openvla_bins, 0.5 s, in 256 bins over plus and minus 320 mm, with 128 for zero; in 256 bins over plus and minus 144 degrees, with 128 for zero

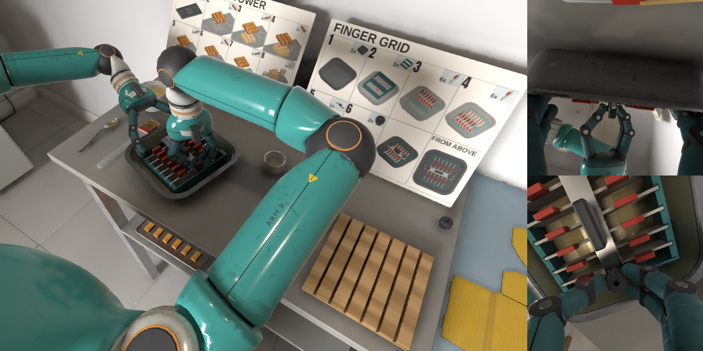R -151 -33 703, -5 62 78, 89 -33 31, 15, tips 0 -17 145, 12 15 146, -12 15 146. L -240 -97 765, 61 79 1, 67 -52 53, 126, tips 0 73 146, 12 -73 147, -12 -73 146. Camera 594, 4 -62 -78

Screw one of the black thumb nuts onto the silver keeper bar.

128 127 128 127 150 155 4 128 121 131 128 133 130 128 134 130 128 128 128 128 128 128 254 128 128 128 128 128 128 128 128 128
